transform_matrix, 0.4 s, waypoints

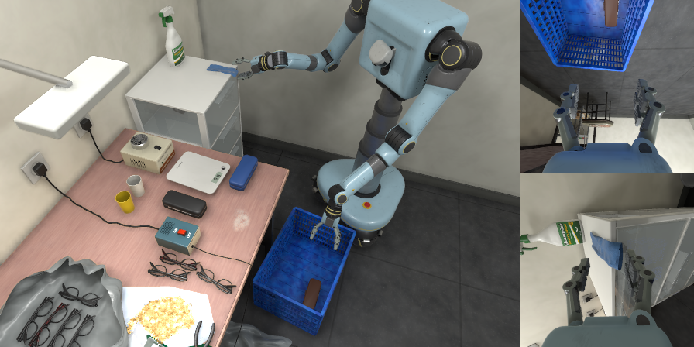R 529 -486 898, 61 -68 -41, -28 30 -91, 59. L 521 312 503, 38 29 -88, -62 78 -1, 88. Camera 1113 885 1840, -30 -59 -75, -89 46 -1
right matrix: -0.739 -0.280 0.613 0.529 -0.674 0.298 -0.676 -0.486 0.006 -0.913 -0.409 0.898; gripper: 0.059
left matrix: -0.688 -0.621 0.375 0.521 -0.550 0.784 0.289 0.312 -0.473 -0.007 -0.881 0.503; gripper: 0.088

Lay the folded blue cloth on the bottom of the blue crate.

right matrix: -0.739 -0.259 0.622 0.542 -0.674 0.277 -0.685 -0.501 0.005 -0.925 -0.379 0.888
